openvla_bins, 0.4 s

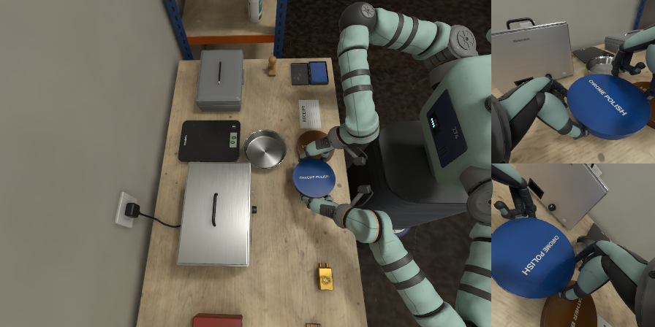R 210 -9 810, 5 43 90, -100 1 5, 36, tips 6 6 104, 10 73 105, 6 37 61. L 210 96 780, 4 -25 97, 100 -2 -4, 39, tips 6 -4 104, 10 -74 105, 5 -37 61. Camera 832, -5 -38 -92

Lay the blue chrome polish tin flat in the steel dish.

73 96 142 119 118 103 104 128 128 128 128 128 128 128 128 128 85 94 139 120 118 101 75 128 128 128 128 128 128 128 128 128
